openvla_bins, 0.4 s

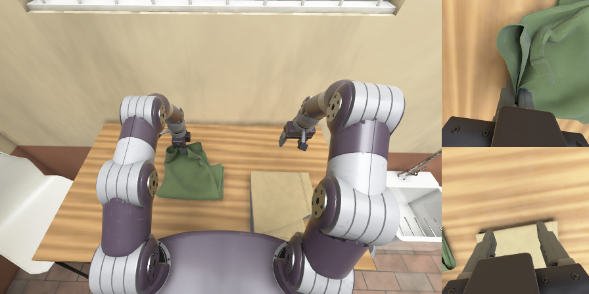R 285 -17 786, 0 46 89, 100 1 0, 67. L -178 12 906, 0 59 81, 0 81 -59, 9. Base. Camera 1608, 0 -60 -80

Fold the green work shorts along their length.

128 128 128 128 128 128 182 128 134 155 122 127 126 14 128 128 128
